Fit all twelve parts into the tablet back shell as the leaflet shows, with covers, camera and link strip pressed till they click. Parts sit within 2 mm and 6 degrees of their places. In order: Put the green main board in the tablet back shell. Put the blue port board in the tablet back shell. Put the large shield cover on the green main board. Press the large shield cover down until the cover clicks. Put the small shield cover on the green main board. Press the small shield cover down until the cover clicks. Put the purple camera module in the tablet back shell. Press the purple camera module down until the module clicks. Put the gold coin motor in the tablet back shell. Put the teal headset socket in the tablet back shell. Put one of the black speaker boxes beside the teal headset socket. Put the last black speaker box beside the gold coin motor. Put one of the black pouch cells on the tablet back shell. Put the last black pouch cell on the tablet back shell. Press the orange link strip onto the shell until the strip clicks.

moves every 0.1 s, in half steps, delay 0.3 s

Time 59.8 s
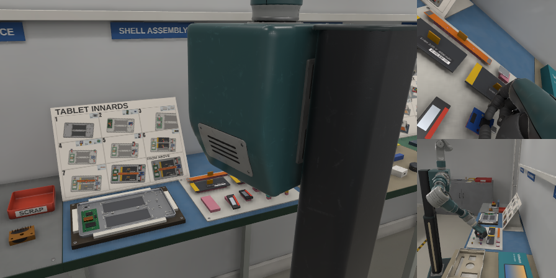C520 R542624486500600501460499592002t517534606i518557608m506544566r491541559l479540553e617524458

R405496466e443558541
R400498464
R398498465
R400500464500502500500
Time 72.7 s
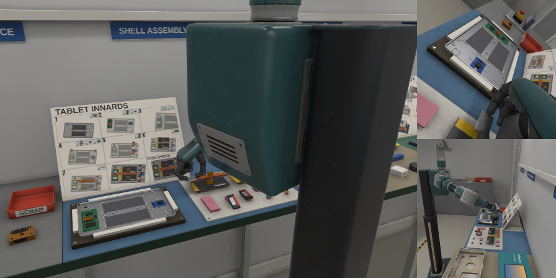C520 R483619482500600501410501457014t517526607i517566608m506544567r490542559l479541553e576532482

R413500427501502502500
R413498430501502502500
R412498428
R412498428500502500500e403502486
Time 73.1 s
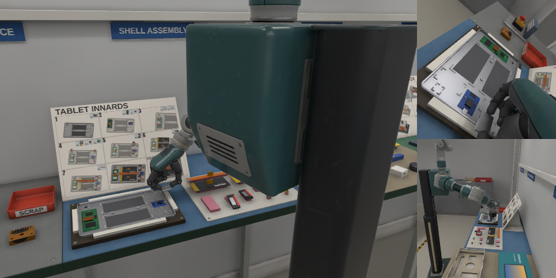C520 R464619467501600500409501458014t517526607i517566608m506544567r490542559l479541553e558532485

R413500427500504500500e401500480
R414498429
R415498431501502502500
R419498433
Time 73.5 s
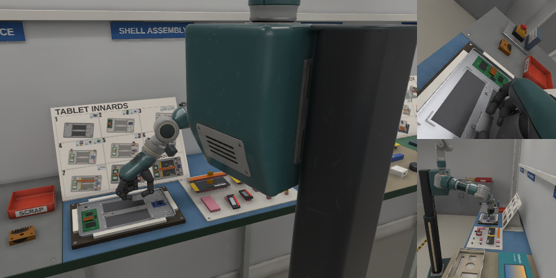C520 R445619452501600500409501459014t517526607i517566608m506544567r490542559l479541553e538532483

R428504442501502502500
R442512454
R465518469e459514472
R487522485
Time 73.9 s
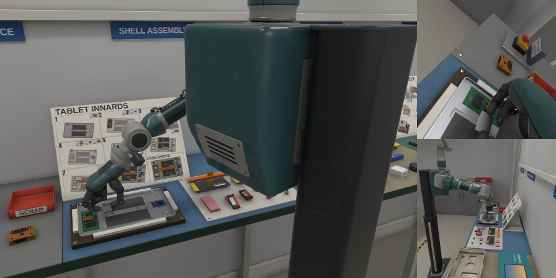C520 R427619437501600500408501461014t517526607i517566608m506544567r490542559l479541553e519534476

R497516495
R502508499
hold
hold
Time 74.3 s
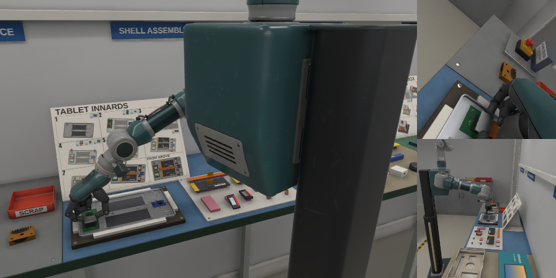C520 R420623432500600500408501461014t517526607i517566608m506544567r490542559l479541553e510537470

R501500497
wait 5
R503500496
hold
hold
hold
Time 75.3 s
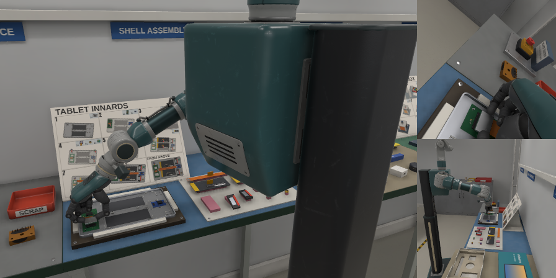C520 R421624432500600500408500461014t517526607i517566608m506544567r490542559l479541553e510538470

R500502496496500497500
R498504497493500495500
R498504497491500496500
R498504497489500497500
R500506496492500498500
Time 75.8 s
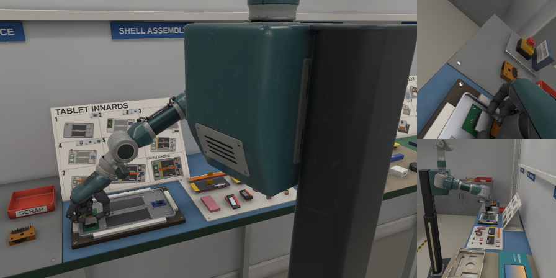C520 R421624432501600499408500461014t517526607i517566608m506544567r490542559l479541553e510539470

R500506496495498498500
R498506497
R499506498497500499500
R501504497
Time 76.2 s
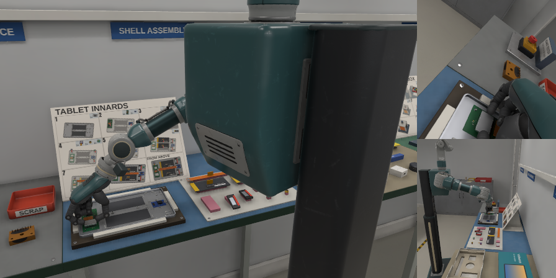C520 R421625432503600492408500461014t517526607i517566608m506544567r490542559l479541553e511542469

hold
hold
R501504497502500499500
hold
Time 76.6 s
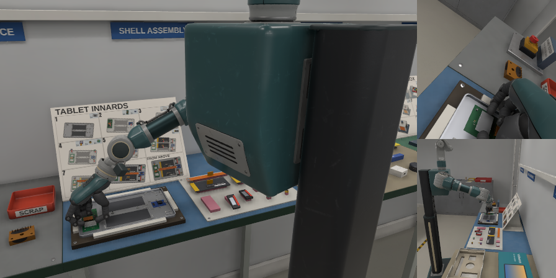C520 R420626431504599490408500461014t517526607i517566608m506544567r490542559l479541553e511544469

hold
Rt500501499i501498499
R501506497t499500500i500500501
Rt500499500i500501500
Rt499498500i499502500
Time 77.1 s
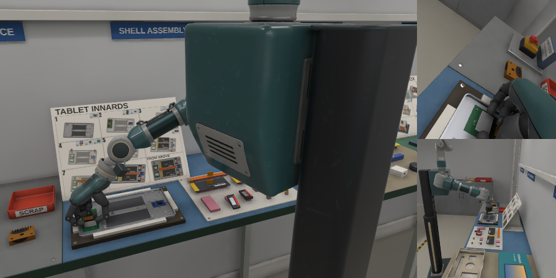C520 R420626431504599490408500460014t517526607i517566608m506544567r490542559l479541553e511544469

Rt500497500i499503500
Rt500497500i499504501
Rt500499500i499505502
Ri499506502
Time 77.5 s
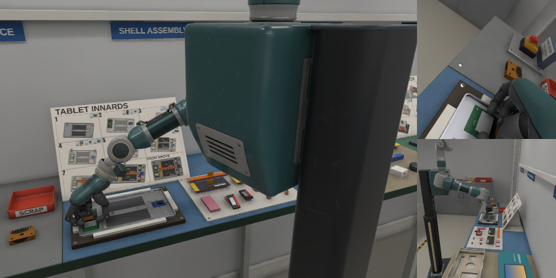C520 R420626431504599490408500460016t517524607i517566607m506544567r490542559l479541553e511544468

R501502497
R501496497502500499500i499506502
R504492500504500500500i499506502
R515492503511502503500i499504502
R524496507515502506500e510468517
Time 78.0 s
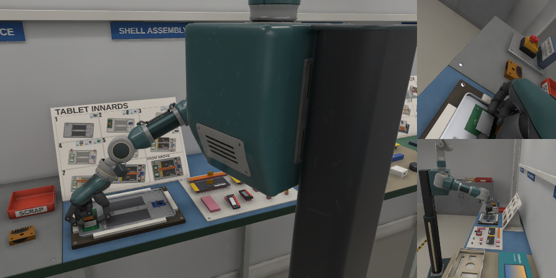C520 R421626432504599490408500460019t517522607i517568607m506544567r490542559l479541553e511544469

R524500507512500505500i500499500m500500503r500500502l500500502e508474514
R519506505509500504500i501497499m500500504r500499503l500499503
R513512502
R506514499i500497499m500500502r500500502
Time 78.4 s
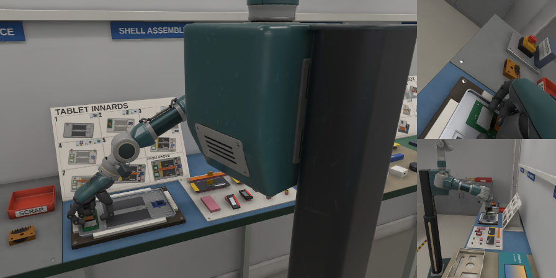C520 R423625433501600497408500461021t517522607i516574609m506544567r490542559l479541553e512539471

R503518498r500500501
R503522498i500498501
R505524497
R506526499
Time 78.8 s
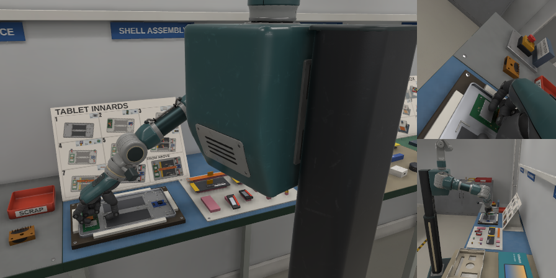C520 R425626434499600500408499461020t517522607i517572607m506544571r490541563l479540556e514538472

R508528498i499500504
R509530500i499501505
hold
Ri499502506
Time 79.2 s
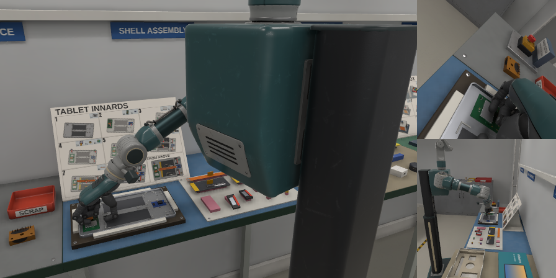C520 R424627434497600500408498461019t517523607i517569604m506544571r490541563l479540556e513539472

R512522500i499503507
R512514500
R509504500i498504507
R509496500
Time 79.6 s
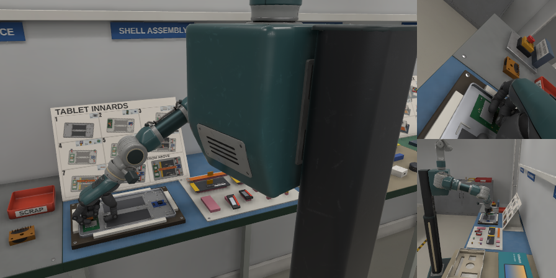C520 R424627434496600499408497461019t517522607i518569604m506544571r490541563l479540556e513540472

R506492499i499504505
R503492498i499503503
hold
Ri500500499
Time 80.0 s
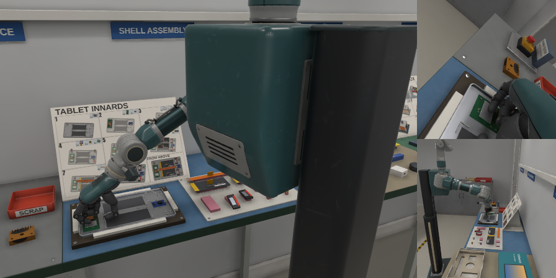C520 R425625434498600500408498461020t517522607i516571610m506544571r490541563l479540556e514538473

Ri500499498
R499498498i501498497l500500501
Ri501498497m500500502r500500502l500500502
hold
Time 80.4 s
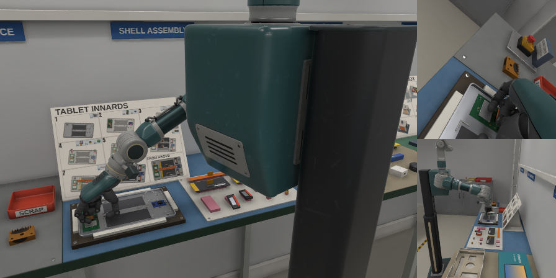C520 R426624434499600501408500461021t517522607i516573612m506544571r490541563l479540556e514537473

R500498496t500502500i500497499m500500503r500500502l501499502
R501490497t500502499i500497499m500500501e496490500
R504480500t500505498i501494498m500500499r500500499l500500499e501480506
R519478510t500500499i500499499m500500501r500500501l500500501
R539482524t500500501i500501500m500500501l500500501
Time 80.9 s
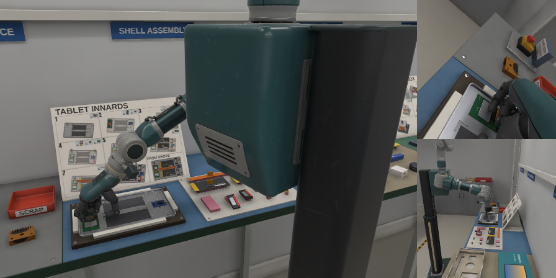C520 R426624434500600501408500461019t517523607i517570608m506543573r490541565l479539559e514537473

R557488541t500499501
R571496550i500501501
R581500555e577480530
R584498561e579476527
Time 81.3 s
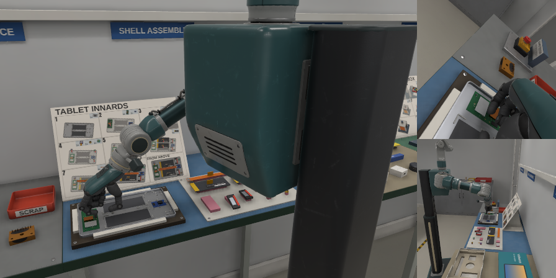C520 R430620437499600501408500461015t517525606i517567607m506543574r490540566l479539560e518533476

R585498562e583480522
R586500560e585488517
R586502560
R586500560
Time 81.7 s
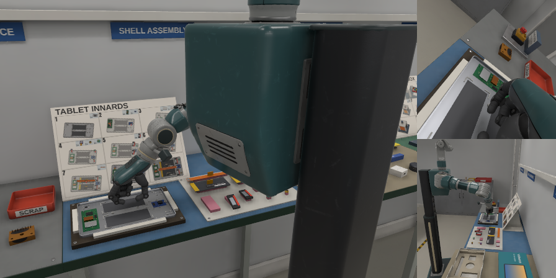C520 R446619450499600501408500461016t517525607i517568608m506543574r490541566l479539560e535529483

R585500562
R585500562
R585500562500498500500e584508487
R584500561
